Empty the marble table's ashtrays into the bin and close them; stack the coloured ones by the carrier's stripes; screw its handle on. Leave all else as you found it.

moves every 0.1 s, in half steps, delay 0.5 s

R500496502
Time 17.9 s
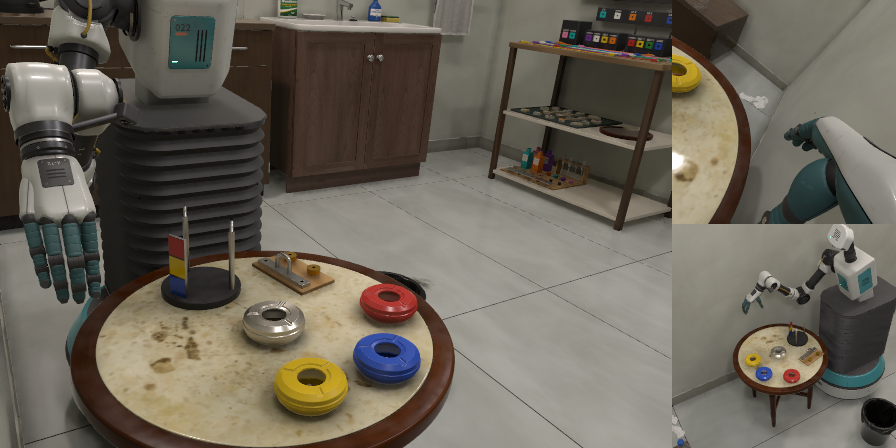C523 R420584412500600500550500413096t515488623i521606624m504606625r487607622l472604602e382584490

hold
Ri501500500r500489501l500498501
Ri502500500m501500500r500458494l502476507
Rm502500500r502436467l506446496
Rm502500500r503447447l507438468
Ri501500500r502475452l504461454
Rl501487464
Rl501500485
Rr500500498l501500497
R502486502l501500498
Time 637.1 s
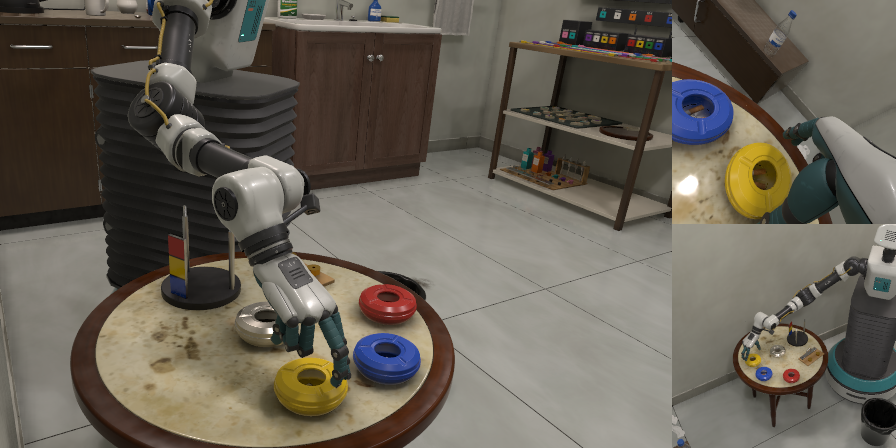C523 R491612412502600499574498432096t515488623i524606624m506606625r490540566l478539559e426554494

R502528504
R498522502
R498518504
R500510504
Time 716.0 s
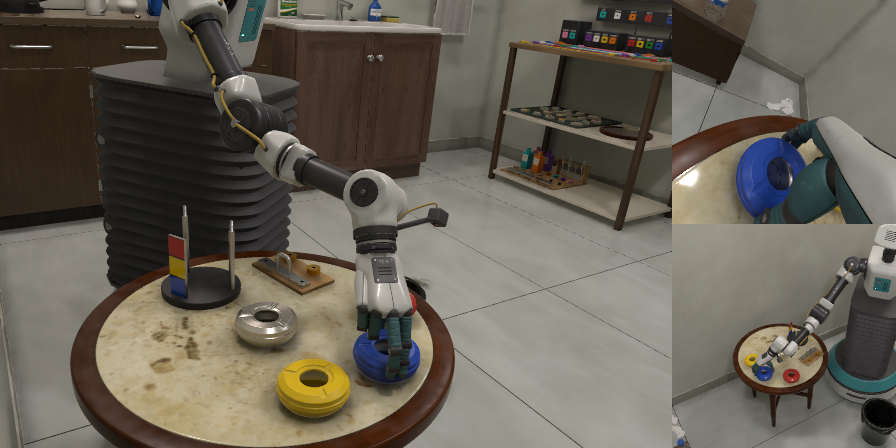C523 R520621431500600502518502402091t516494624i523600626m505601625r489543556l478541551e460560512

Rt500511502i499494502m501495501
Rt501500500i500501500m499500500
R498494502t501498500i500502500m500502500
Rt501496499i500503499m500504500
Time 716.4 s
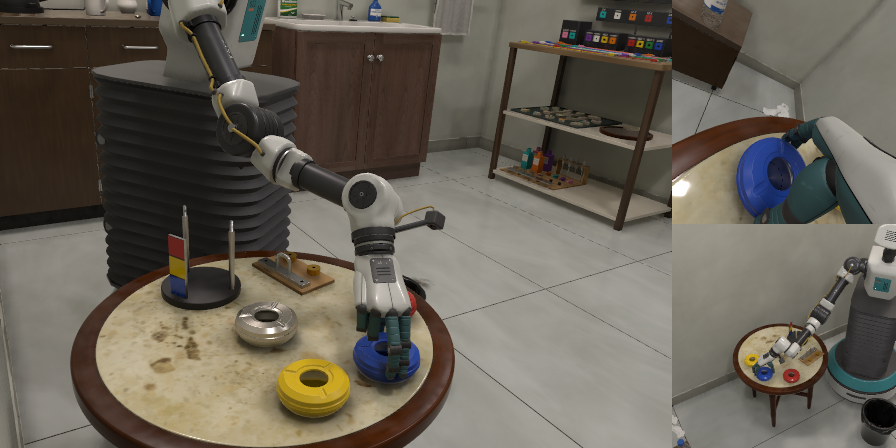C523 R520621431501600497517497402091t516494624i523600626m506600625r489543556l478541551e459563514

Rm500504500
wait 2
Rt499498500i500503499m500501500r500498503l500499504
Rm501501500r501497504l500499503
Ri501503499r501498507l501498506
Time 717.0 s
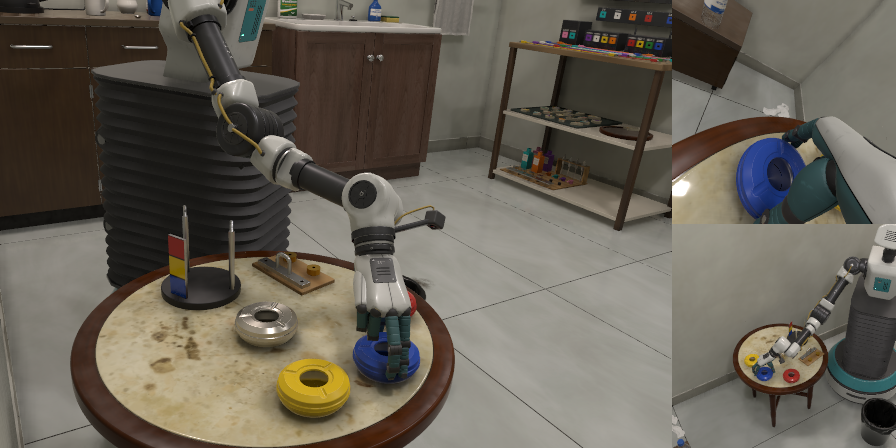C523 R520621431501600497517497402096t516491624i523602626m506603626r489543556l478541551e459563514

Rt499500500l501500503
Rr500500504l500500503
Rl500500502
Rr500500502
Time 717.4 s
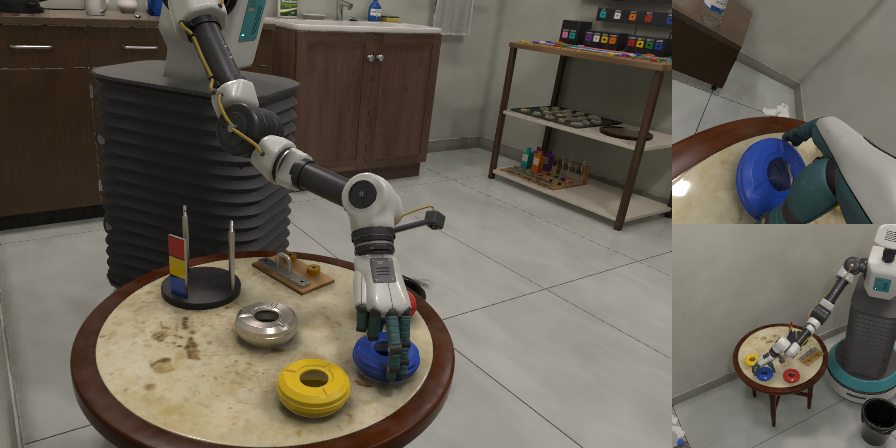C523 R520621431501600497517497402096t516488623i523603625m505606626r490542558l478541552e459563514

Rr500500502
R498492504l501500501
R498482504500498500500
R498464502500492502500l500500501
R500460502498478506500
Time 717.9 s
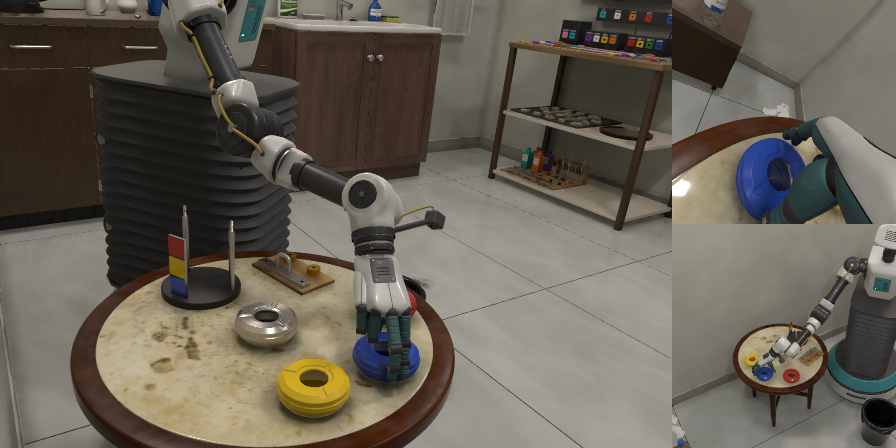C523 R520621431501600497517497402096t515488623i524605625m506606626r490540564l478540558e459563514

R500472504500460510500
R500484504500448514500
R502486502500442516500
R504488504498442516500
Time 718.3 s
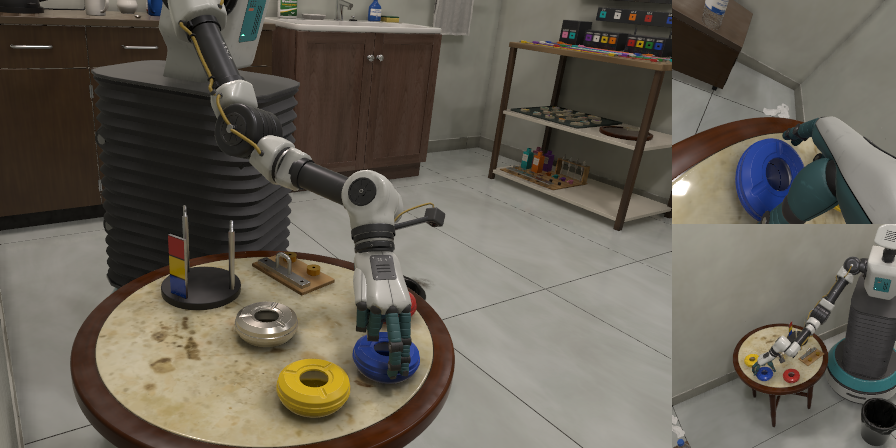C523 R520620431501600498518497402096t515488623i524605625m506606626r490540566l479540559e458563514

R502488504498442516500
R502488506500442516500
R500488506500442516500
R500490506500444514500
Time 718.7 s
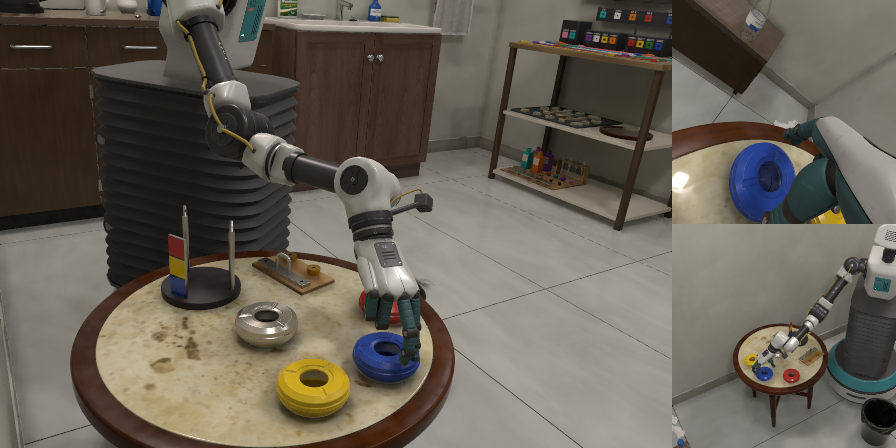C523 R520615432494600496547500411096t515488623i524605625m506606626r490540566l478540559e454564512

R500490506500452512500
R500490502498466508500
R498494502500484504500
R498496504500496502500
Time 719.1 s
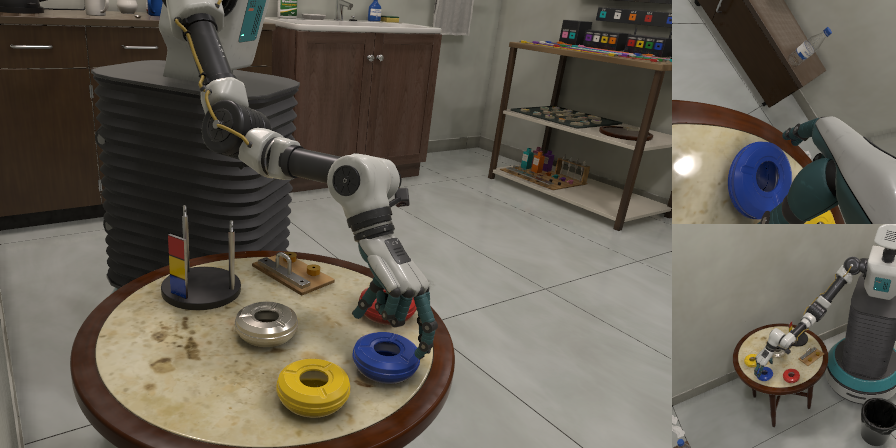C523 R521613432484598491578507438096t515488623i524605625m506606626r490540566l478540559e453562509

hold
hold
hold
R494496502 B500499501
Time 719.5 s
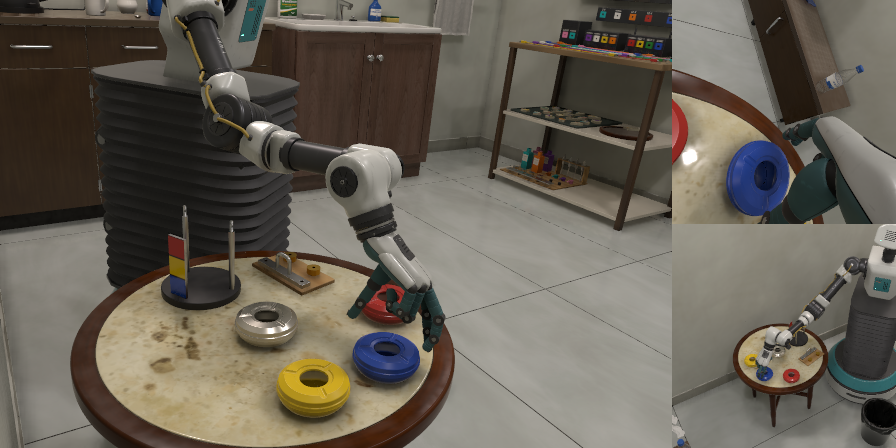C523 R521612432480597485592513464096t515488623i524605625m506606626r490540566l478540559e454558506

R488496502 B501498504
R482496500500502500500 B501496507
R476496500500504500500 B501494509
R470496500500506500500 B502492512
R464496500500506500500 B503491515
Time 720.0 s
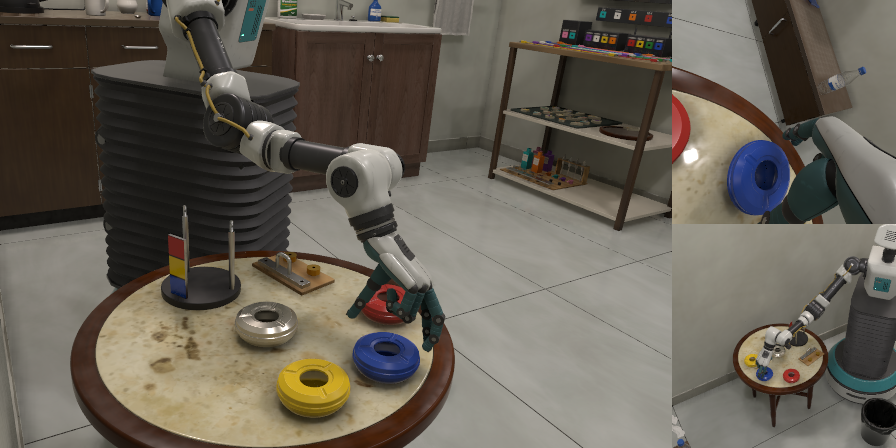C523 R521612432480597486592514464096t515488623i524605625m506606626r490540566l478540559e455558506

R462496502500508500500 B503489517
R456496502500508500500 B503488518
R450494500500508500500 B503487520
R448496500500508500500 B503487522
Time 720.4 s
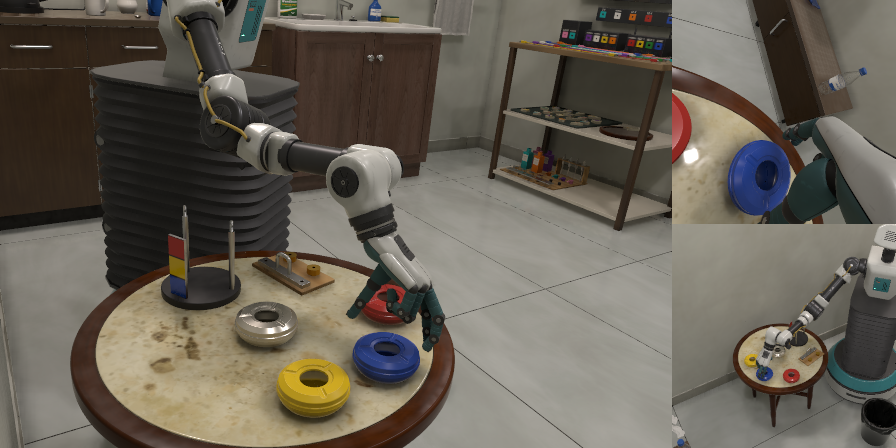C523 R521612432480597485592514464096t515488623i524605625m506606626r490540566l478540559e453560504

R448496500500510500500 B504486523
R446496500500510500500 B504485523
R444496500500510500500 B504485523
R442496500500508500500 B504485524
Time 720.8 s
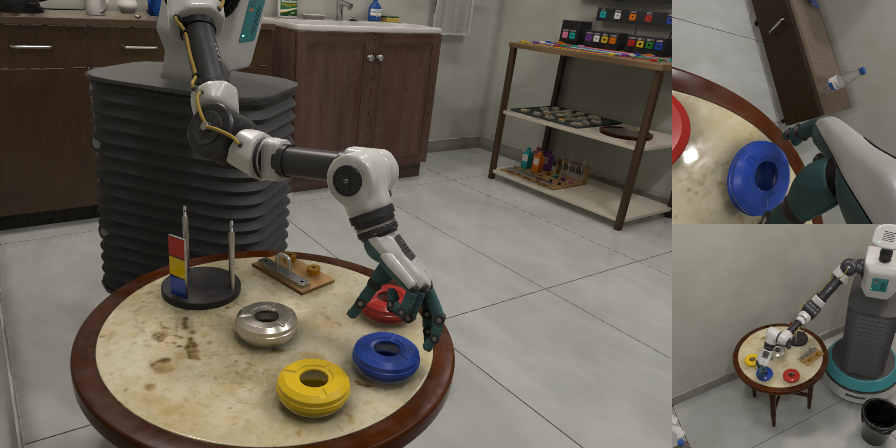C523 R521612432480597485592514464096t515488623i524605625m506606626r490540566l478540559e448562500

R446496502500508500500 B504486523
R448496502500510500500 B503486523
R450496500502510500500 B503487521
R452494500502508500500 B503488520
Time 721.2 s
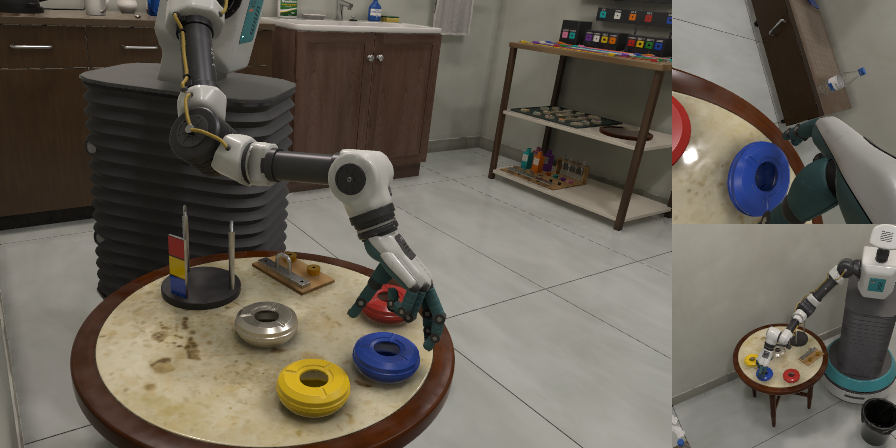C523 R521612432480597485592514464096t515488623i524605625m506606626r490540566l478540559e442564492

R456494500500506500500 B503488518
R462498500500506500500 B503489517
R466496500500506500500 B503491514
R472496500 B502493512
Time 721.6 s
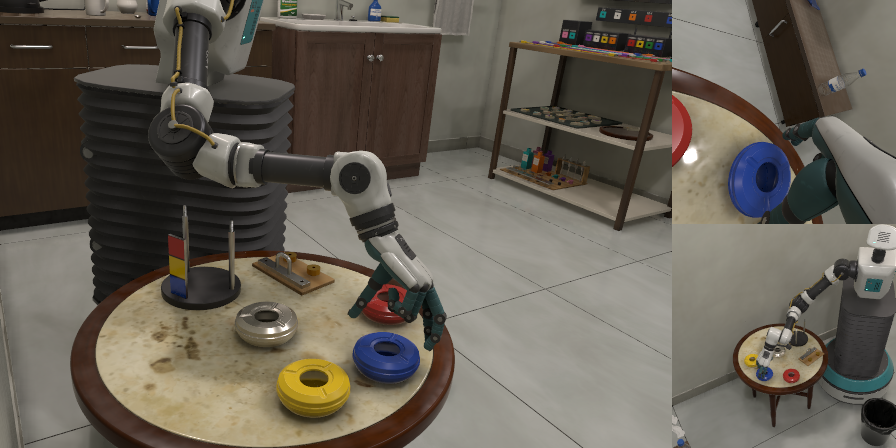C523 R521612433480597485592513464096t515488623i524605625m506606626r490540566l478540559e436561483

R478494502500504500500 B501494509
R482496502 B501496506
B501498503
hold
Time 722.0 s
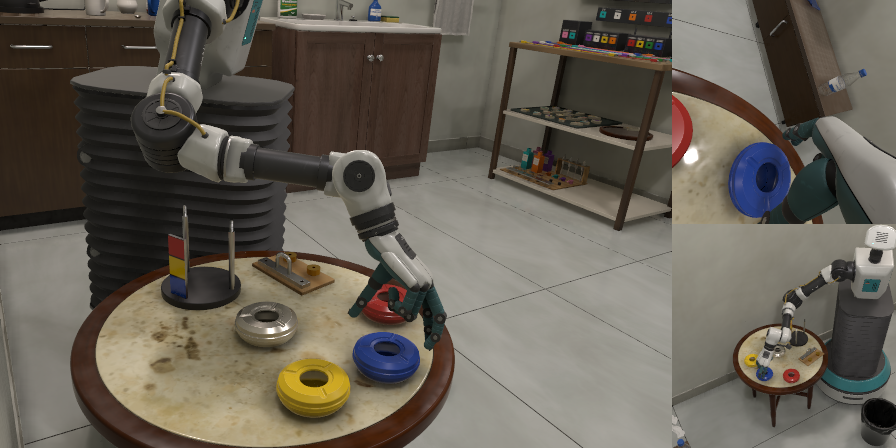C523 R522612433480597485593513465096t515488623i524605625m506606626r490540566l478540559e432555473

hold
hold
hold
R498498502
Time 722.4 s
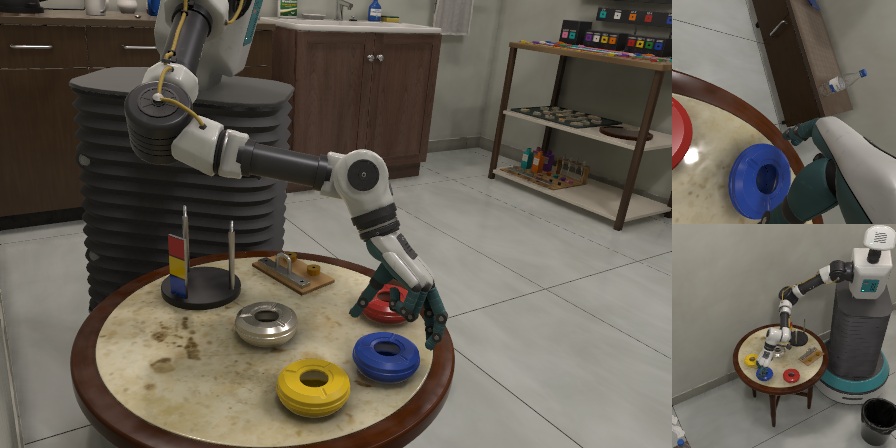C523 R522612433480597486593514465096t515488623i524605625m506606626r490540566l478540559e431550467

R498498502e504510512
Re508512522
Re510512528
Re512510532
R498500502e514506536
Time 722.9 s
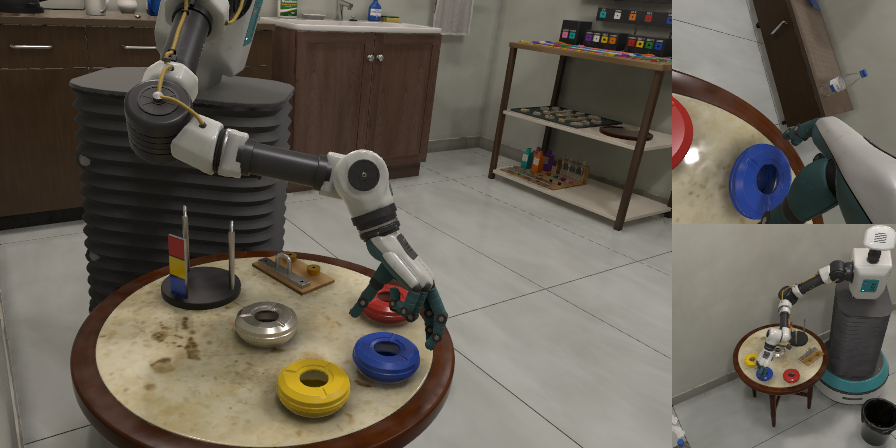C523 R522612433480597486593514465096t515488623i524605625m506606626r490540566l478540559e431549467

Re518502538
Re520494540
Re522488540
Re524482538
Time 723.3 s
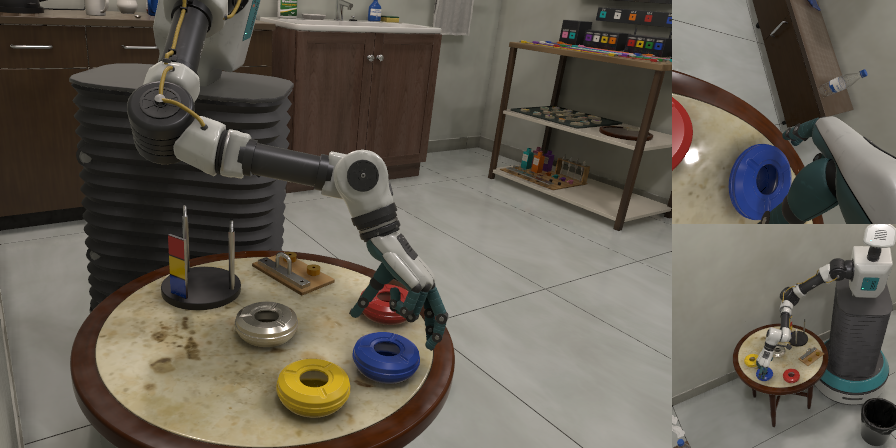C523 R522612433480597486593514465096t515488623i524605625m506606626r490540566l478540559e432551470

Re524478536
Re526474532
Re526470530
Re528466528
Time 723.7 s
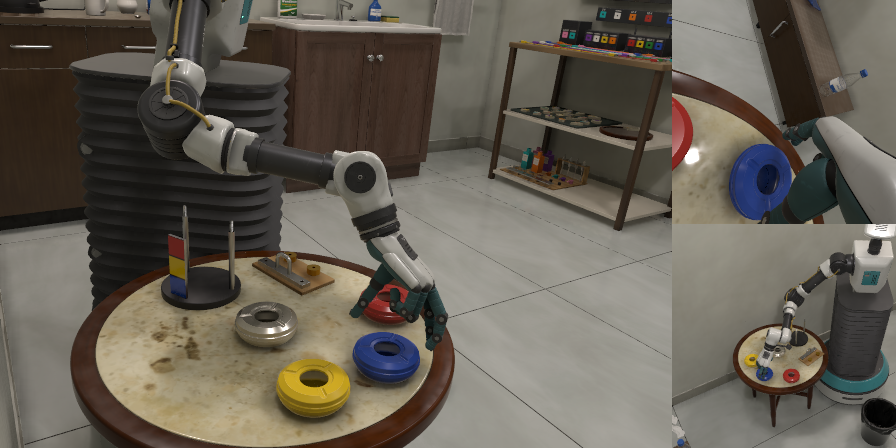C523 R522612433480597486593514465096t515488623i524605625m506606626r490540566l478540559e434550477

Re528466524
R498496502e526468520
R498494502e522472514
Re520476512
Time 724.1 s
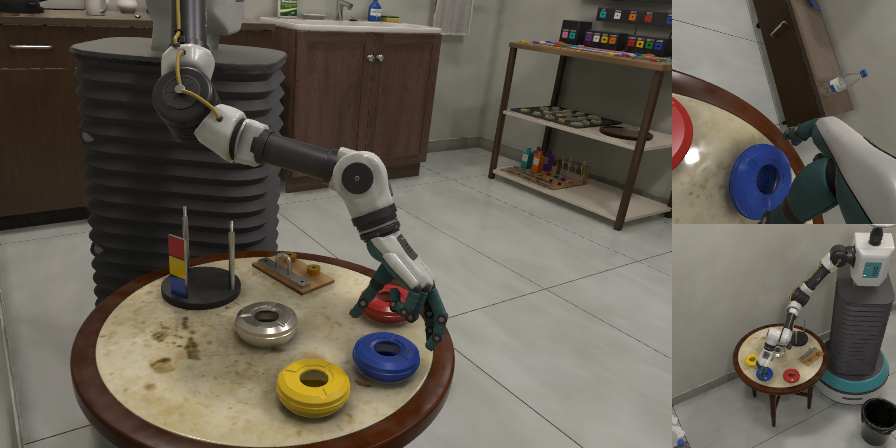C523 R522612433480597486593514465096t515488623i524605625m506606626r490540566l478540559e439546484

Re516480508
hold
hold
hold
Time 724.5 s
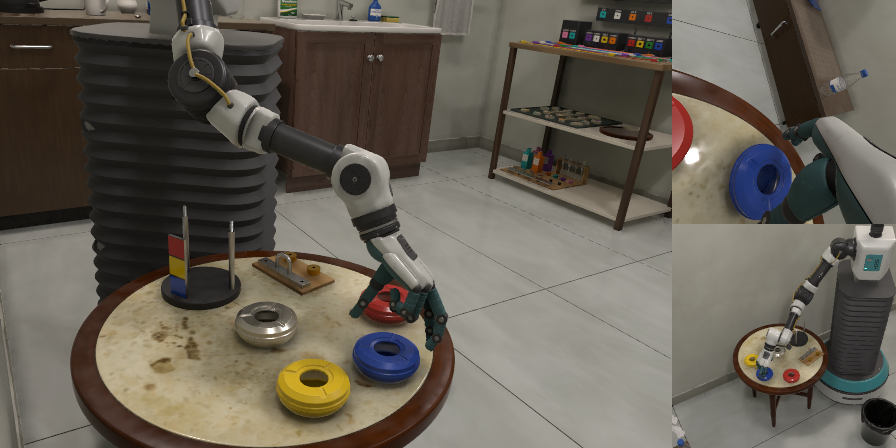C523 R522613433480597486593514465096t515488623i524605625m506606626r490540566l478540559e444539490

hold
hold
hold
R496492496500512500500
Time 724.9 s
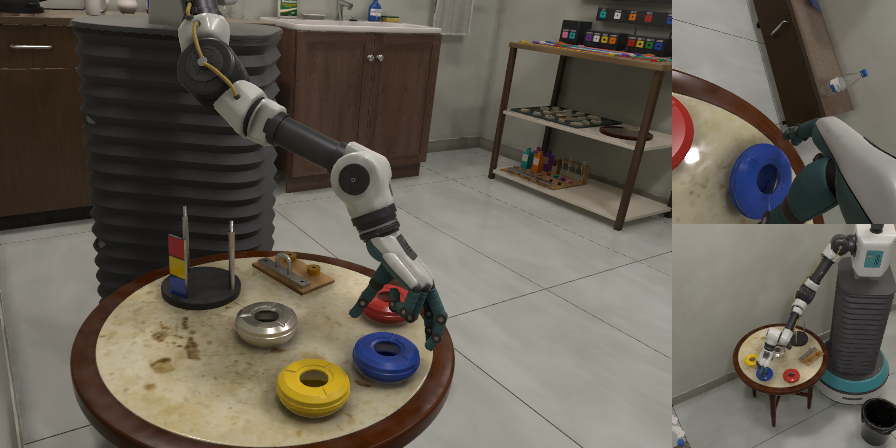C523 R522612433480597486593514465096t515488623i524605625m506606626r490540566l478540559e447535492

R492492492498520500500
R494494494498516500500
hold
hold
R498494502
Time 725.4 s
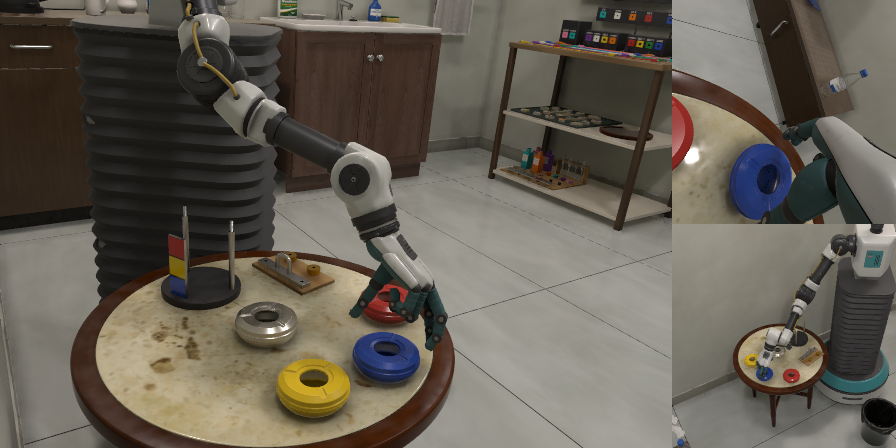C523 R522613433480597486593514465096t515488623i524605625m506606626r490540566l478540559e447535492

hold
hold
R500510502
R500526502
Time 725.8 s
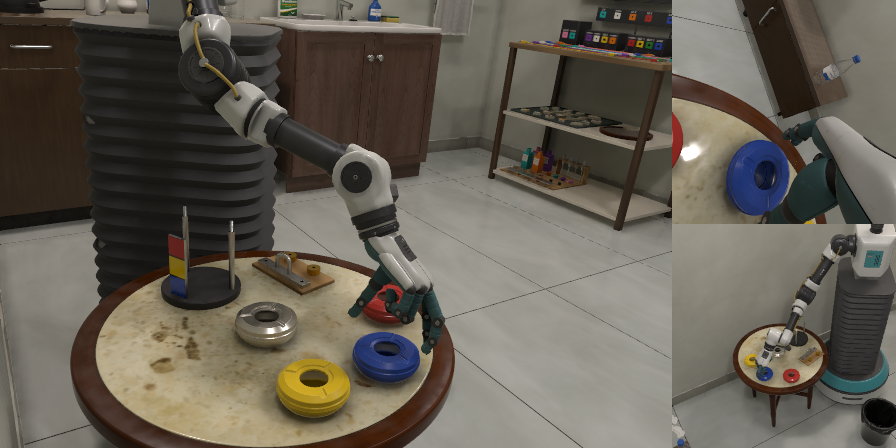C523 R521612432479597487589514456096t515488623i524605625m506606626r490540566l478540559e447536492

R500532502
R500528502
R498524502
R496520502
R498514502e532486506
R498510504e530486504
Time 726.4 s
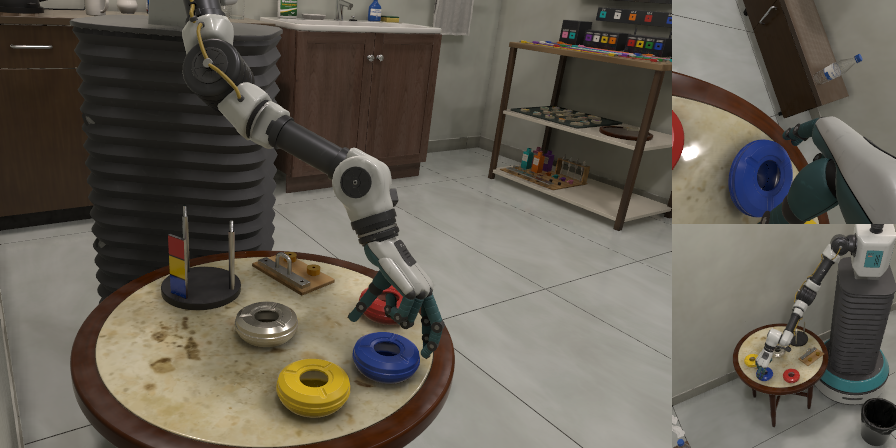C523 R521614432479597487589514456096t515488623i524605625m506606626r490540566l478540559e450536493

R498504504
R494502504
hold
Ri500501500
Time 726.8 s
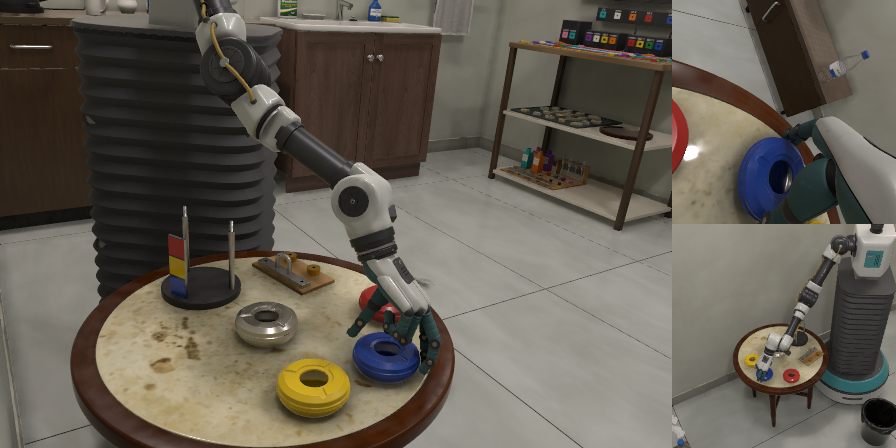C523 R521621432479597487589514456096t515488623i524605625m506606626r490540566l478540559e456534495

hold
hold
hold
hold
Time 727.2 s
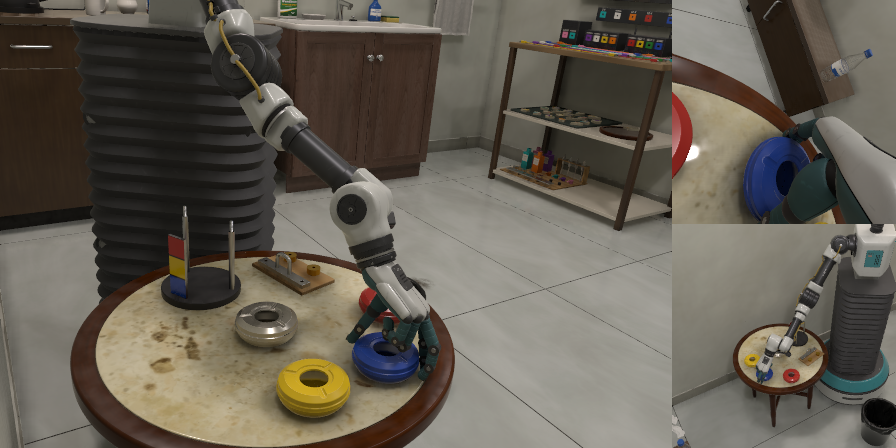C523 R521624432479597487589514456096t515488623i524605625m506606626r490540566l478540559e459533496

hold
R500494502
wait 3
Rt500505501i500492501m500494499
Rt500512501i500486501m500488499
Rt500511501m500488500
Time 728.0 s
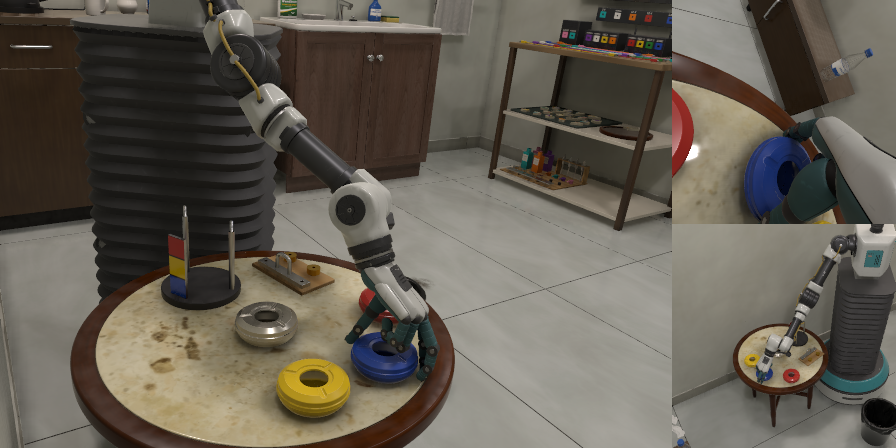C523 R521624432479597487589514456096t515488623i524606624m506606626r490540566l478540559e459533496

Rt500507502i500499501m500500501
Rt500515503i499497502m500498501r500500498l501500499
Rt501524504i499492503m500493501r500500497l501500497
R498494502t501525503i499487502m500490500
Ri499486502m500489500r500500497
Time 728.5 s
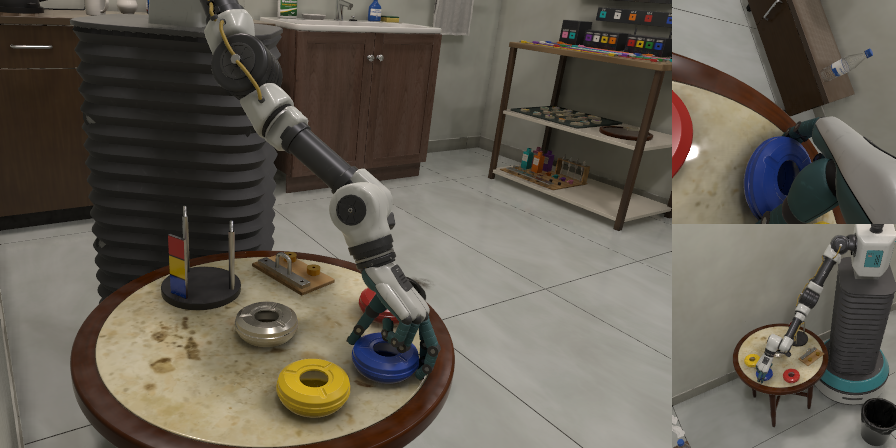C523 R521624432479597487589514456095t515491624i524600625m506601625r490540566l478540559e460533496

Rt502524502r500500497l500500498
Rl500500498
Rr500500497l500501498
hold
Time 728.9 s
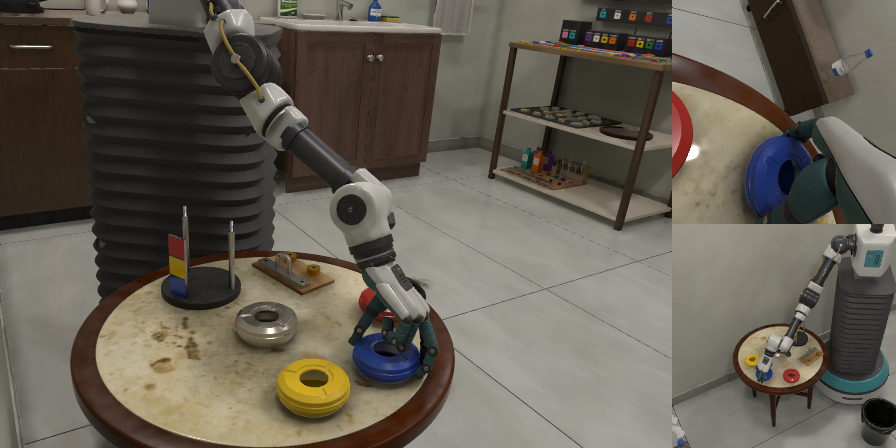C523 R521624432479597487589514456093t514493624i524601625m506601625r490540564l479540558e460533496

Rr500500497l500501498
hold
hold
R498486502r499501499l500501498
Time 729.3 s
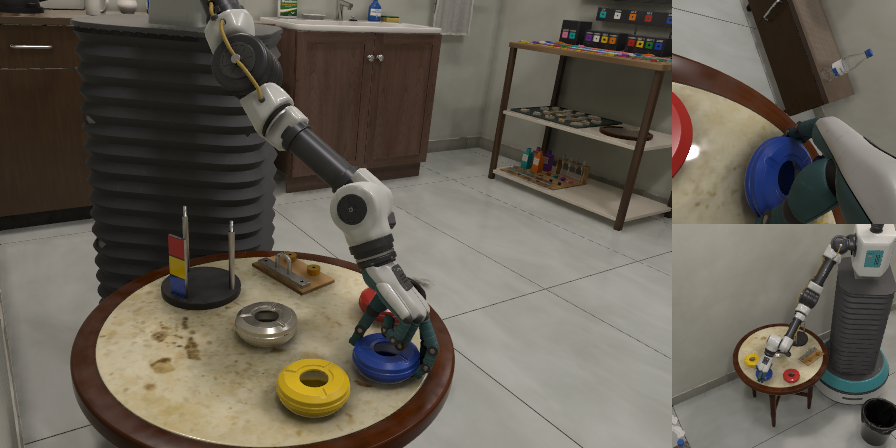C523 R521624432478597487589514456091t515493624i524599625m506600625r491540561l479540555e460533496

R496478502
R498478502
Rr500501499
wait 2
Rr500502499
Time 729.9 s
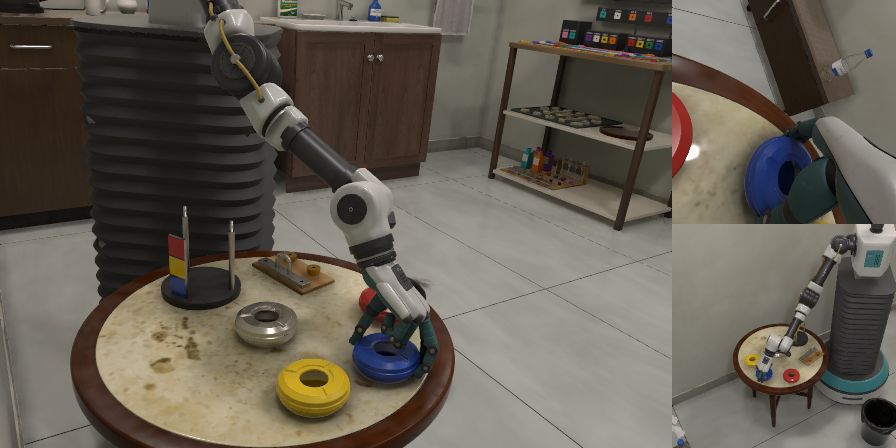C523 R521623432478597487589514456091t515493624i524599625m506600625r490540558l478541552e459533496

hold
R490488506500502500500
R478474514500506500500
R460462524500512500500
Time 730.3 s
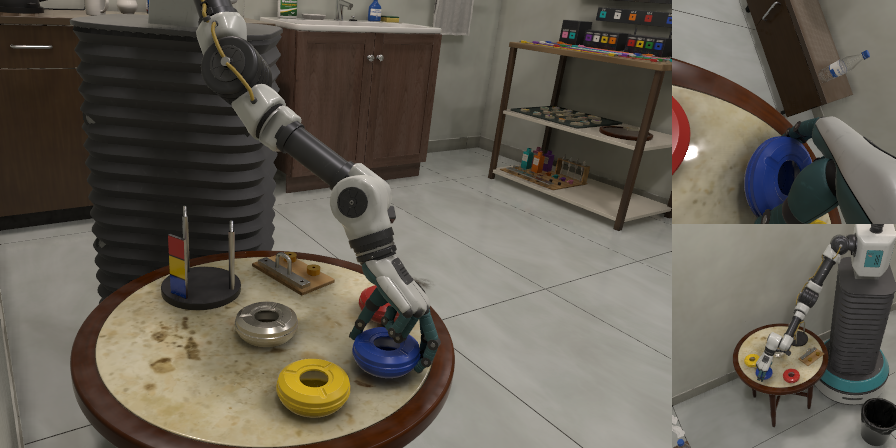C523 R521621432479597487589514456091t515493624i524599625m506600625r490542556l478542551e456534495

R444454534500518498500
R434452542500522500500
R428450548502526500500
R420444552502528500500
R414442554500530500500
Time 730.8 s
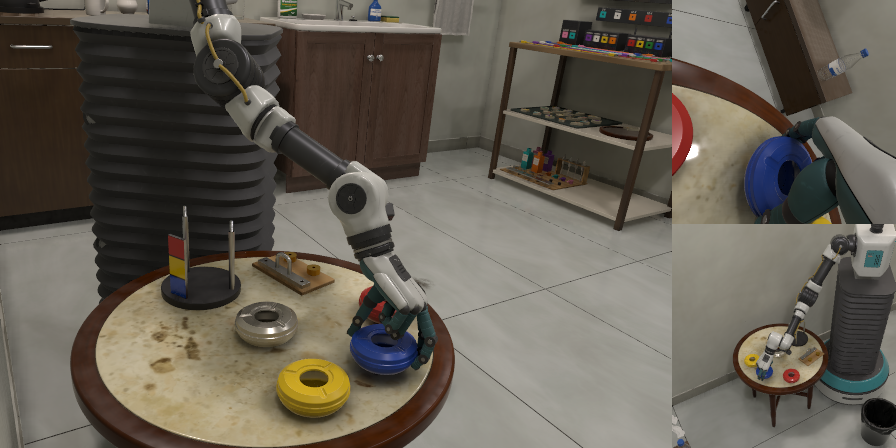C523 R519620433478597487588514454091t515493624i524599625m506600625r490543556l478542551e450536495

R414442554500530500500
R418444552500530500500
R416444552502530502500
R416444552502528502500
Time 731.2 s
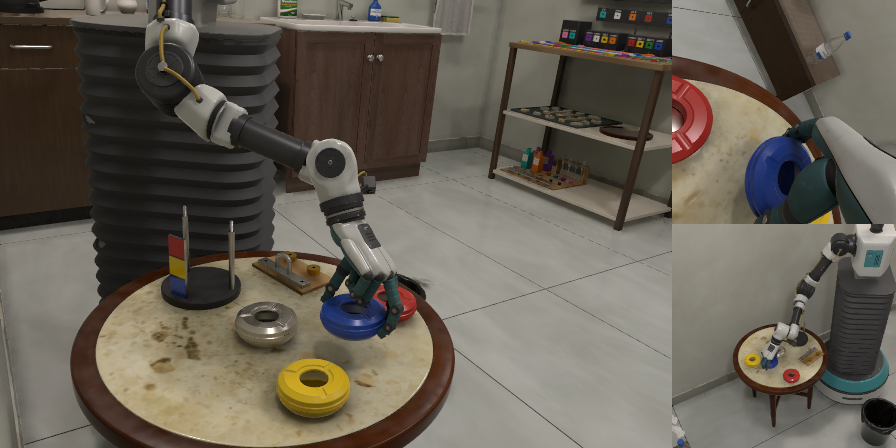C523 R508612440477597490582513444091t515493624i524599625m506600625r490543556l478542551e427538492

R416444552502528502500
R414450552500530502500
R412458554500532502500
R408470558502532500500
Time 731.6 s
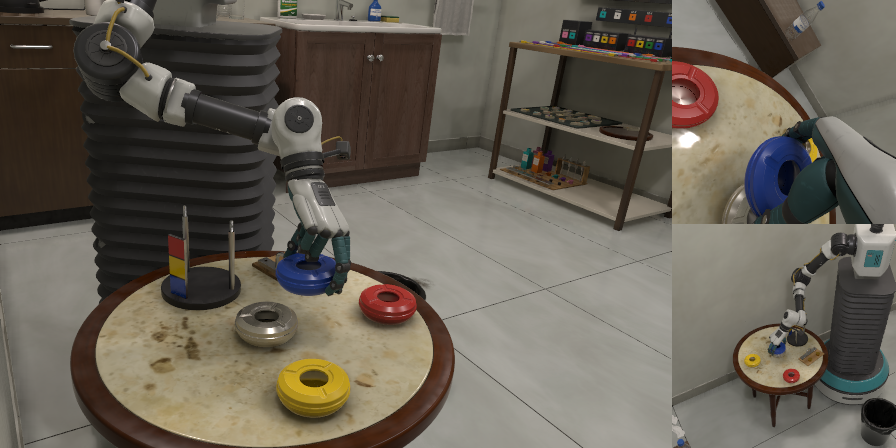C523 R489599452477597495566512426091t515493624i524599625m506600625r490543556l478542551e406531486

R408480558502532500500
R408490558500532502500
R412498556500532502500
R432504544500524502500
